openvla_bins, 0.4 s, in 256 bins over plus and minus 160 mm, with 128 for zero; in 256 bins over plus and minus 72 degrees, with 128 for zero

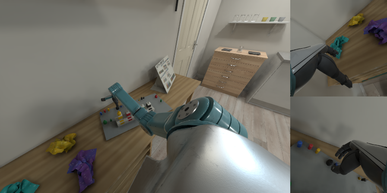R -223 58 765, 1 79 61, -36 -57 74, 34, tips 15 22 124, 24 71 125, 7 71 125. L -352 415 209, 5 81 59, 86 26 -43, 96, tips 15 12 123, 21 -106 124, 4 -106 125. Base. Head -60 38. Camera 1370, 0 -79 -61

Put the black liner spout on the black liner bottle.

124 128 131 128 126 127 89 128 128 128 128 128 128 128 128 128 128 128 128 128 128 128 255 128 128 128 128 128 128 128 128 128 128 128 128 128 128
